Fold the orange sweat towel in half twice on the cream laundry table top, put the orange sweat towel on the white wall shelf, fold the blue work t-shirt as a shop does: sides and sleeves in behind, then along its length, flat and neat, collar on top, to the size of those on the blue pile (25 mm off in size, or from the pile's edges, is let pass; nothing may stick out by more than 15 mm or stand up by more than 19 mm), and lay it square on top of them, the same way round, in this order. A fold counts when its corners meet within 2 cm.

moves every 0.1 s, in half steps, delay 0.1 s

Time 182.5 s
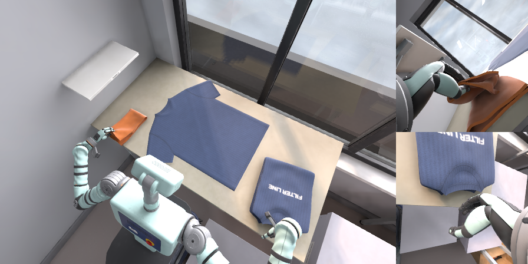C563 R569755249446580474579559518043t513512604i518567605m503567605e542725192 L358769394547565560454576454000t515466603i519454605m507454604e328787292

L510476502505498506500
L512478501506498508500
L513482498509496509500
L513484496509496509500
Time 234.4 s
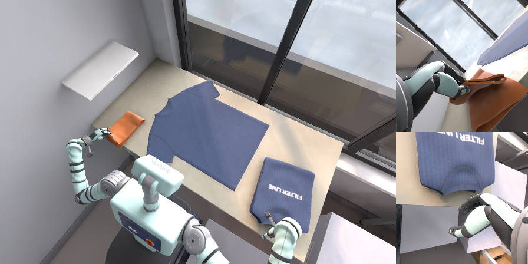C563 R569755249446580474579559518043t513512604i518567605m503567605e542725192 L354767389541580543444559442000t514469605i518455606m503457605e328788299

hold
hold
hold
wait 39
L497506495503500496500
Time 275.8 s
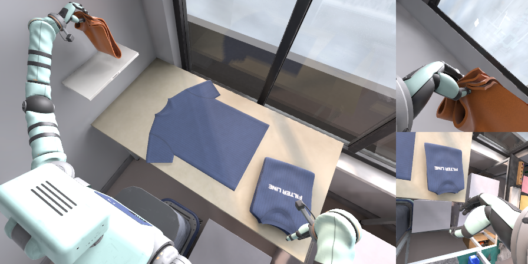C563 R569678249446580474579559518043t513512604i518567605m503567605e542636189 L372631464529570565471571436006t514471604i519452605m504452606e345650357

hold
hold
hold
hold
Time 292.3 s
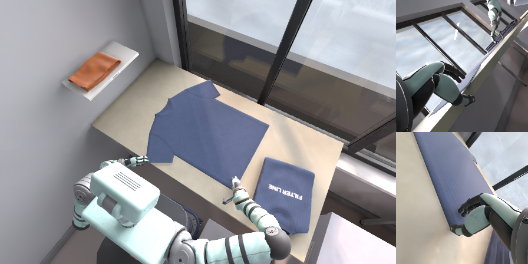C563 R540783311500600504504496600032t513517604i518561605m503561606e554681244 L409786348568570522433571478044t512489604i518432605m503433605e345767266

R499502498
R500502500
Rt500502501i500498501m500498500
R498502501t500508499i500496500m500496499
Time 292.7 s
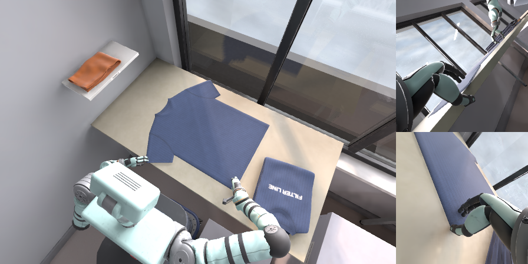C563 R540784311500600504504496600032t513517604i518561605m503561606e554681246 L409786348568570522433571478044t512489604i518432605m503433605e345767266

Rt501520495i500488497m500492497
R499502503t503531489i499481494m500488496
R500498504t504529487i499480492m501488496
R501498502t502517492i499487495
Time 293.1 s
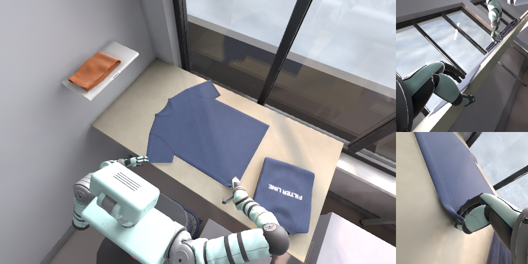C563 R540785311500600504504496600004t514535600i517550603m503553603e554681247 L409786348568570522433571478044t512489604i518432605m503433605e345767266

R498498501t502513494i500488496m500494499
R499500503t502512495i500488496
Rt502514494i500487495m500493498
R499502503t501514494i499487495
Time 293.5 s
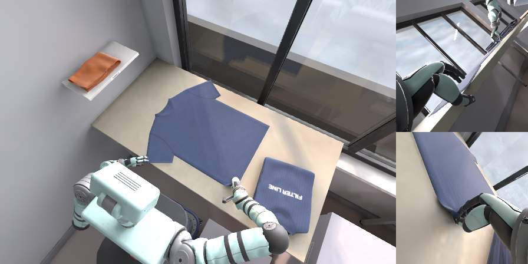C563 R540785312500600504504496600000t514537600i517549603m503550603e553681248 L409785348568570522433571478044t512489604i518432605m503433605e345767266

R500502504t502516493i499486495m500492498
R500502504t502517492i500484494m500492497
Rt503522488i500481491m501490496
R499502503t504525485i499479489m501489495
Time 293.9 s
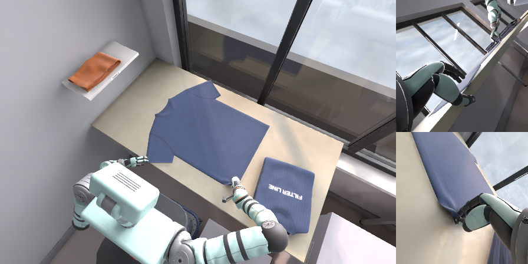C563 R540784313500600505504495600000t514536601i517549604m503548604e553681249 L409786348568570522433571478044t512489604i518432605m503433605e345767266

R499502503t503526484i497479489m500488494
R499500503t503527483i497478488m500488494
R499500503t503528483m501488494
Ri498477488m502488494
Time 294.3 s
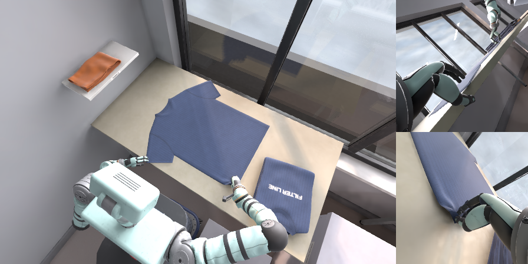C563 R540784314500600505504495600000t515537601i519549604m502547604e553681250 L409786348568570522433571478044t512489604i518432605m503433605e345767266

hold
Ri498476488
Rm500487494
Rt504528482i499475487
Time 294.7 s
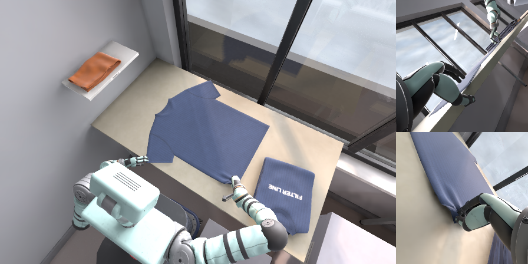C563 R540784314500600505504495600000t515537601i518549605m505547604e553681250 L409786348568570522433571478044t512489604i518432605m503433605e345767266

hold
Rt503529482
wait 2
R499494498
R498488496
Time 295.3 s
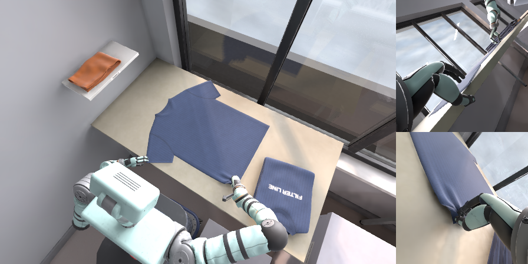C563 R540784314500600505504495600000t515537602i518549605m507547605e553681250 L409786348568570522433571478044t512489604i518432605m503433605e345767266

R498484496t503530481i498475486m497487493
R496482497
R496482497
R498482496
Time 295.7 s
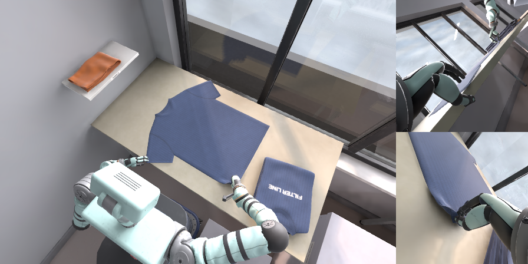C563 R540781314500600504504496600000t516537602i518549605m508547605e552678249 L409786348568570522433571478044t512489604i518432605m503433605e345767266

R498488496
hold
hold
L501506506501500502500
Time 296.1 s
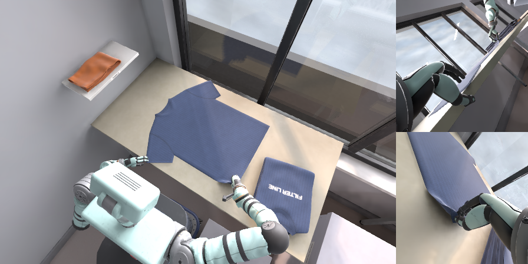C563 R540780314500600504504496600000t516537602i518549605m508547605e552677248 L409786348568570522433571478044t512489604i518432605m503433605e345767266

L504514513
L503514510
L499512503
L499506498
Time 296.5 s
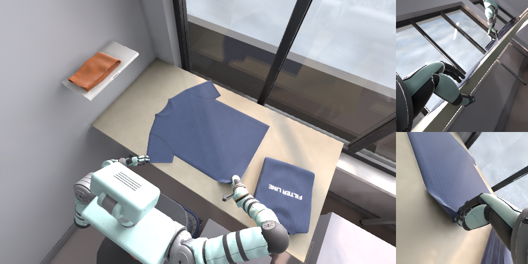C563 R540780314500600504504496600000t516537602i518549605m508547605e552677248 L410789350567571522433571478044t512489604i518432605m503433605e346768268

hold
R497498495 L496498496
R494500492 L495498494
R494502492 L494498492
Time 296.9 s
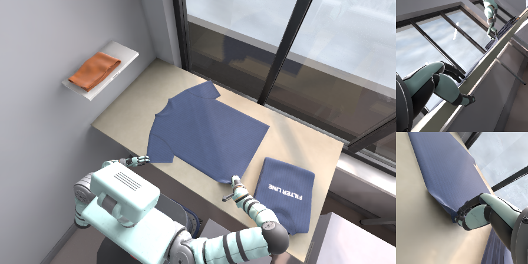C563 R539780313500600504504496600000t516537602i518549605m508547605e552677248 L409789350567571522433571478044t512489604i518432605m503433605e347768268

R494500492 L493498490
R493500490 L493498490498502501500
R493500490e500500500 L494496492
R494500492e499500503 L494496492500500500500i500501500
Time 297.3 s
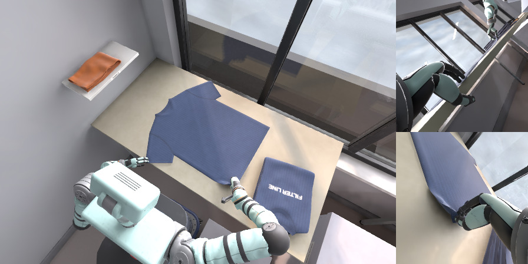C563 R538781311500600504504496600000t516537602i518549605m508547605e552677247 L408789348567571521432570478044t512489604i518432605m503433605e346767267

R496500491e500502500 L494498492
Re500502500
hold
R497498499 L499498498
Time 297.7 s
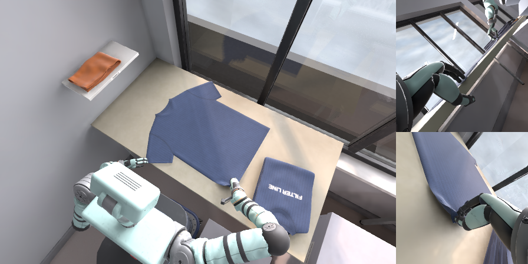C563 R538781310500600504504496600000t516537602i518549605m508547605e552677247 L407789347567571521432570478044t512489604i518433605m503433605e345766265

hold
L500496500
L504492507
L509490513501500497500
L510498515
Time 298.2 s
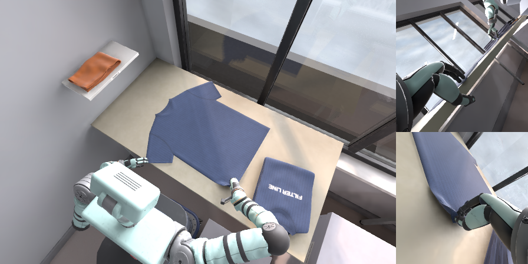C563 R537781310500600504504496600000t516537602i518549605m508547605e552677247 L408789348567571521432570478044t512489604i518433605m503433605e345767266

L509504513
L504502507
hold
hold
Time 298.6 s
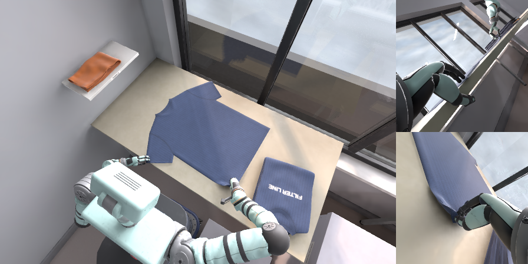C563 R537781310500600504504496600000t516537602i518549605m508547605e552677247 L410789351568570522433571479044t512489604i518433605m503433605e346769269

L499498498
hold
L500500500
hold
hold
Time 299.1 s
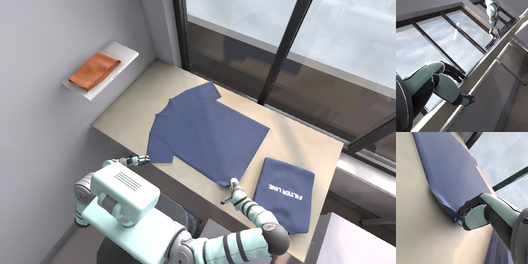C563 R537781310500600504504496600000t516537602i518549605m508547605e552677247 L410790351568570522433571478044t512489604i518433605m503433605e346769269

L497500499501500502500
hold
L499498498
L498498496
L495500494
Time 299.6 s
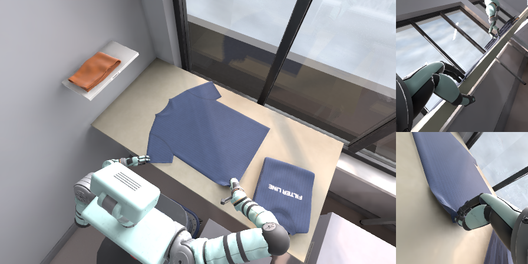C563 R537781310500600504504496600000t516537602i518549605m508547605e552677247 L410790351567571522432571479044t512489604i518432605m503432605e346769269

L494500492
L496498491
L496498493
L495500494
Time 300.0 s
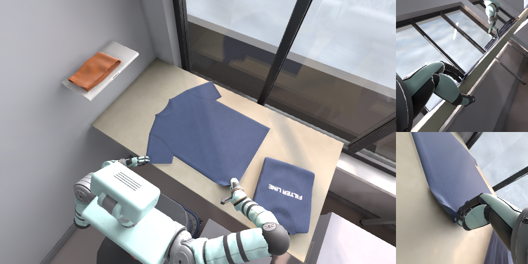C563 R537781310500600504504496600000t516537602i518549605m508547605e552677247 L409790350567571522432571479044t512489604i518432605m503432605e346768268

L494500492i500501500
L494498492i500501501m501502501
Li500502501
hold
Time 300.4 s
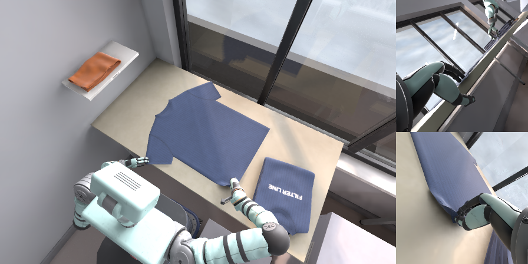C563 R537781310500600504504496600000t516537602i518549605m508547605e552677247 L408790348567571522432571479045t512489604i518431605m503431605e346767266

L499500498
Lm500503499
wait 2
Li500503499m500503499
Lt500499500i500502499
L500498500t501498500m500502499
L502496499t501490499i500506499m500504499
L501494497t500497500i500503500m500503500
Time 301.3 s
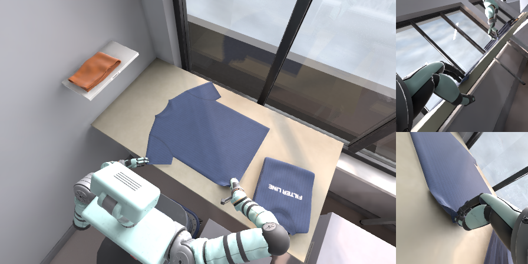C563 R537781310500600504504496600000t516537602i518549605m508547605e552677247 L408790348567571522432571479042t513487604i518433605m504432605e346767266

L501494497t500493499i500505500
L502494499t500502501i500500501m500500501
L502494499t500498500i500504500m500505500
L504494498t500498501i500505500
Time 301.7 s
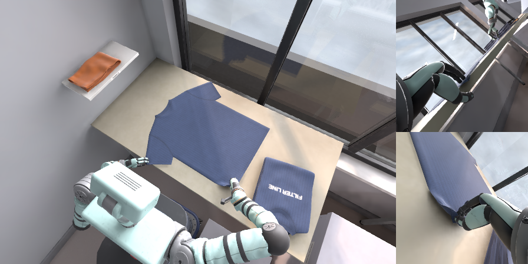C563 R537781310500600504504496600000t516537602i518549605m508547605e552677247 L409789348567571522432570479035t513483604i518435606m504434605e346767266

L504494498t500496500i500506500m500505500
L501494497t500496500i500505500m500505500
L501494497499500498500t500496500i500505500m500505500
L502494499t500496500i500505500m500505500
